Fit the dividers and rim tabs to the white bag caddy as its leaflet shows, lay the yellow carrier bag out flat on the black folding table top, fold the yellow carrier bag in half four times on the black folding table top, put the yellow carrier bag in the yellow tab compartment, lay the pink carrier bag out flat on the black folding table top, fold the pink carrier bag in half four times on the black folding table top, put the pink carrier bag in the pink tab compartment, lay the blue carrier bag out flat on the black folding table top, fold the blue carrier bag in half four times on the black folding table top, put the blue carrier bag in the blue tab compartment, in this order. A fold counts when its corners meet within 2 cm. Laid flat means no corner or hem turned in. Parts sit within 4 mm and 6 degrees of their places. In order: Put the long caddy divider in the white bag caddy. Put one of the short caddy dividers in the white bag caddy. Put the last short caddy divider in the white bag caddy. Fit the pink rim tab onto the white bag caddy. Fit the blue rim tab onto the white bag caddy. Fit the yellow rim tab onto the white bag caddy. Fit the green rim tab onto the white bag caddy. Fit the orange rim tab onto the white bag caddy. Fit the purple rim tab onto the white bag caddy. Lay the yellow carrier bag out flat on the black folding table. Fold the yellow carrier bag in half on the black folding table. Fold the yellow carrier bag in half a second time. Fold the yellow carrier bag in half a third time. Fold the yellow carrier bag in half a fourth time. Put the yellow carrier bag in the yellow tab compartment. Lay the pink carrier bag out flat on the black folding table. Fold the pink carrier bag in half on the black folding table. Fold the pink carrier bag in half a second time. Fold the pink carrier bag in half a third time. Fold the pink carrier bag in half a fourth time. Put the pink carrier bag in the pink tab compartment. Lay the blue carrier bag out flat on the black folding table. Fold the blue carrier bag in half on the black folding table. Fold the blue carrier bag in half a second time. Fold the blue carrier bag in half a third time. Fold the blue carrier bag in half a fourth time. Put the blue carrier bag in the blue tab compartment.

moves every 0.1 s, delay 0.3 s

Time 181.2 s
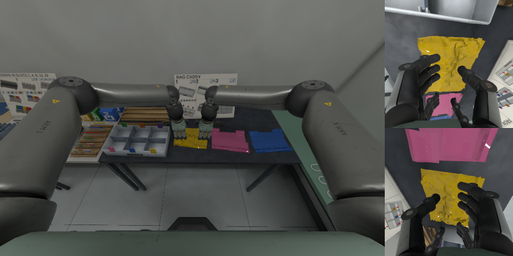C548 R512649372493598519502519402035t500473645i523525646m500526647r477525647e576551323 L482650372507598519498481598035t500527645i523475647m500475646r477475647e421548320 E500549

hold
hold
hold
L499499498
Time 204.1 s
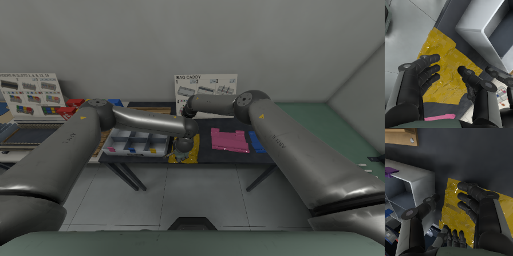C548 R472659378459591492589542517035t500473645i523525646m500525646r477525646e541558323 L478660347478591536454458578035t500527645i523474646m500475647r477475647e429564321 E500549

R502482499500501501500r500501500e508493501 L501481497501506498500t500508500i500491500m500491500r500491500e492474500
R506485498500503502500m500499500r500499500e515496502 L502487494501512497500t500511500i500491499m500491499r500491499e484478498
R516489497500506504500r500498499 L504491491501516496500t500512500i500491499m500491499r500491499e478490497
R527491496500508506500 L505492489501516495500t500513500i500490499m500490499r500490499e473500494
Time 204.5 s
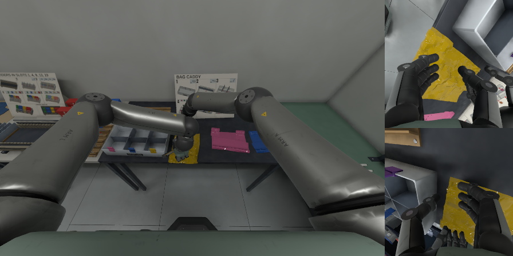C548 R472656378459591492589542517036t500473645i523526646m500527646r477527647e542555323 L478656347479591536454458578041t500529645i523471647m500471647r477471647e429559321 E500549

R539493494500508507500 L507494486500516495500t500510500i500492500m500492500r500492500e474500494
R546493494500508508500 L507495484500517495500t500507500
R551493493500509507500 L506496483501517495500i500497500
R552494491500509507500 L505497482501516495500
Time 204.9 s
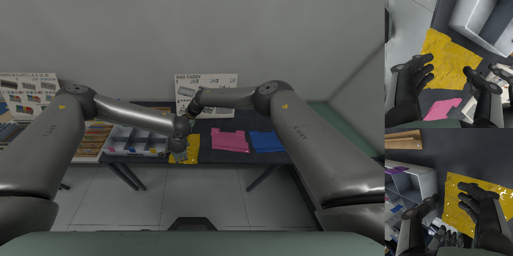C548 R479651378453588496588547510035t500473645i523526646m500526647r477526647e556551325 L480652344493591541469459586063t500540645i523460646m500460647r477460646e420554320 E500549

R547495491499508507500 L503498484502515496500
R542496492499508507500 L502500486504513497500
R530495492500507508500 L501505487509507499500
R517495493500506508500 L500511487513501500500
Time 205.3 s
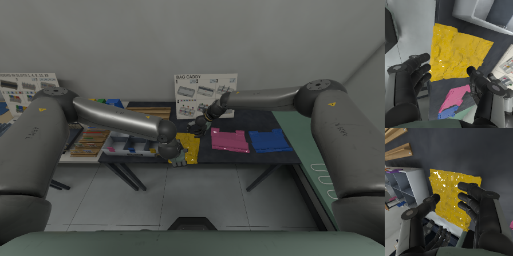C548 R497648376445584502584555500035t500473645i523526646m500526647r477526646e584549321 L483650338508591542486460590074t500546645i523455647m500455647r477455647e409554316 E500549

R509496494500503510500 L500517487514499501500
R504496494500498513500 L500522488515499501500
R501496493501496514500 L501526488515499501500
R501495494502496515500 L500527488514499501500
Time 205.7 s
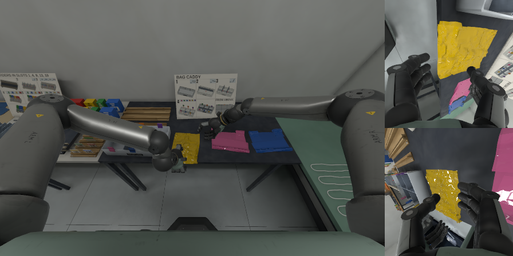C548 R513646373436577509576564491035t500473645i523526646m500526647r477526646e602552314 L484651332517586549499451587074t500547645i523454646m500455647r477455647e406559315 E500549

R501495494502497515500 L500516492509500501500
R501495494501497514500
R500495493501496514500
R500495494501496514500
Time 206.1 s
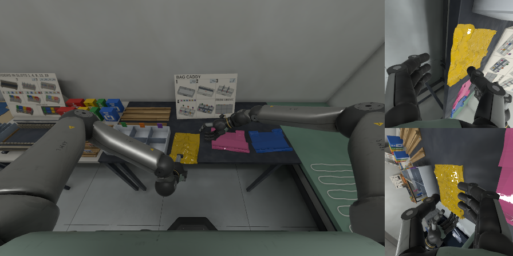C548 R514644371421561507561579493035t500473645i523526646m500526647r477526646e608558309 L484663327514572568499432573074t500547645i523454646m500455647r477455647e414572316 E500549

R500496494501497514500
R500496494501497514500
R500496493502496515500
R500496494502497514500
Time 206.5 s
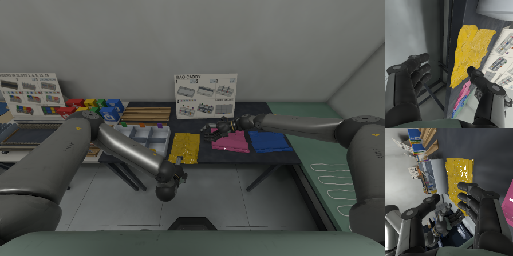C548 R515642369411545504545589497035t500473645i523526646m500526647r477526646e611566305 L484664327514570570499429571074t500547645i523454646m500455647r477455647e416573316 E500549

R500498496501498508500
R499499498500499503500
hold
hold
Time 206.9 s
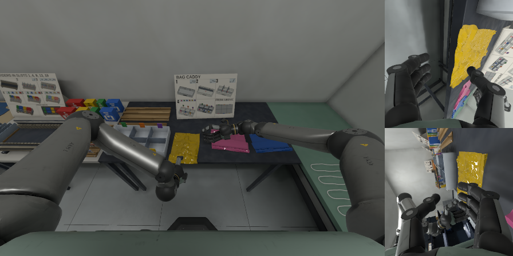C548 R515640366403523499523597500035t500473645i523526646m500526647r477526646e611576303 L484664327514570570499430571074t500547645i523454646m500455647r477455647e416573316 E500549

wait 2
Rt500515499i500513501m500513501r500514501
Rt500524492i500515502m500515502r500515502
Rt500527487i500515501m500515501r500515501
Rt500526485i500516500m500516500r500516500
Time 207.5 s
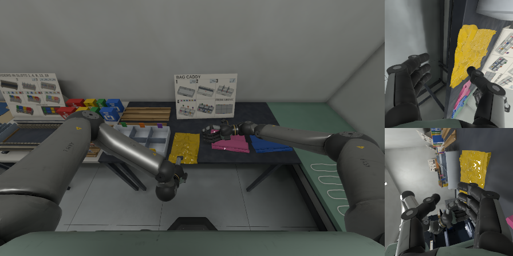C548 R515640366402520498520598500035t500473645i523526646m500526647r477526646e611577302 L484664327514570570499430571074t500547645i523454646m500455647r477455647e416573316 E500549

Rt500523482i500516499m500516499r500516499
Rt500519483i500516499m500516499r500516499
Rt500517485i500513499m500513499r500513499
Rt500514487i500510499m500510499r500510499
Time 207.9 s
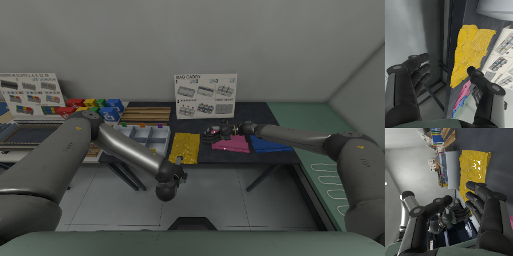C548 R515640366402520498520598500026t500501634i523545648m500545648r477545648e611577302 L484664327514570570499430571074t500547645i523454646m500455647r477455647e416573316 E500549

Rt500512489i500508499m500508499r500508499
Rt500509492i500507500m500507500r500506500
Rm500504500r500504500
Ri500502500m500502500
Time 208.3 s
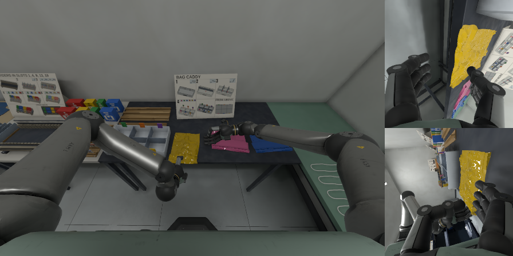C548 R515640366402520498520598500023t500520617i523560647m500560647r477560647e611577302 L484664327514570570499430571074t500547645i523454646m500455647r477455647e416573316 E500549

Rr500501500 L500500500
L500504506500499500500
L501508512
L501512510
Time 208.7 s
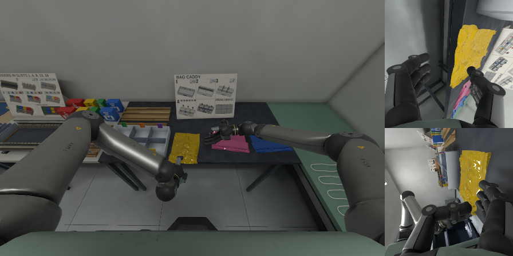C548 R515640366402520498520598500021t500527611i523566647m500566647r477565647e611577302 L484664327514570570499430571074t500547645i523454646m500455647r477455647e416573316 E500549

L500514505
L499513501
L499510499
L499505498
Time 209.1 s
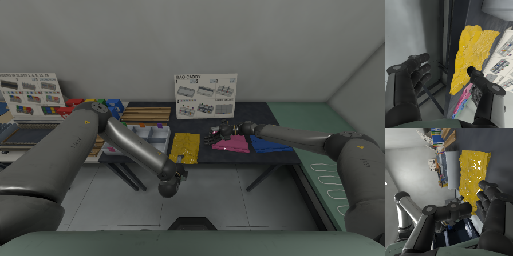C548 R515640366402520498520598500021t500527611i523565647m500565647r477566647e611577302 L484668331513570570499429571074t500547645i523454646m500455647r477455647e423567319 E500549

L499503499
Lt500495501
L499502499499500501500t500494501
Lt500493501
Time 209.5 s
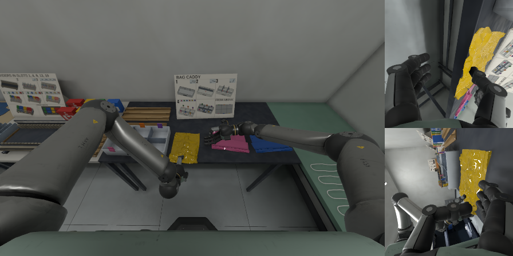C548 R515640366402520498520598501021t500527611i523565647m500565647r477566647e610577303 L484672332513569571499429570079t500551644i523454646m500455647r477455647e428566321 E500549

Lt500491501
Lt500490501
L497501499t500490501
L495500498t500489501
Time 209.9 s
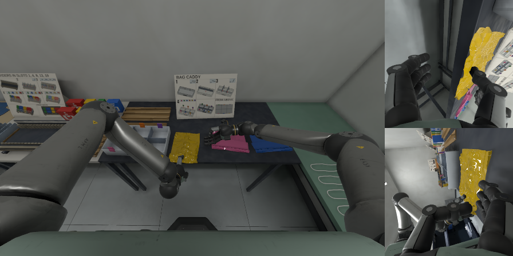C548 R515640366402520498520598500021t500527611i523565647m500565647r477566647e610577303 L484672332513569571499429570079t500552645i523454646m500455647r477455647e428566321 E500549

L495501492t500489500
L496501487t500489500
L497502488t500489500
Lt500489500
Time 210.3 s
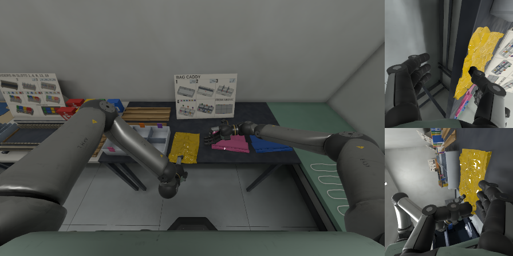C548 R515640366402520498520598500021t500527611i523565647m500565647r477566647e610577303 L483672331513569571499428570077t500550645i523454646m500455647r477455647e428566321 E500549

hold
Lt500488500
hold
R493501498 L500498501t500496500i500503500m500503500r500503500
